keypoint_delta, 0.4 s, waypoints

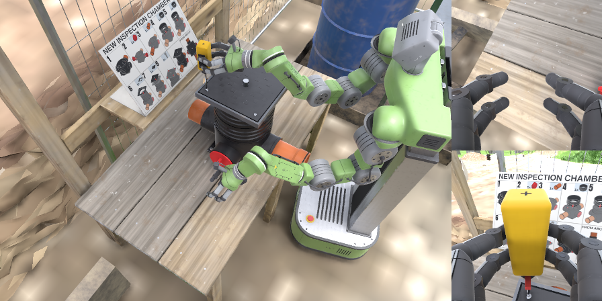R -72 881 978, -92 25 30, 31 0 95, 34, tips 18 -24 146, 18 26 146, -18 26 146, -18 -25 146. L -38 1196 623, -57 82 2, 17 10 98, 45, tips 19 30 147, 18 -31 146, -18 -31 147, -18 31 147. Base. Camera 1474, 0 83 55, 100 0 0

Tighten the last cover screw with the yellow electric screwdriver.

R502506500504499514495499487t500539480i502445461m502446463r502552467 L500499500502501505500501496t500499500i500500501m500499500r500500500 B500500500
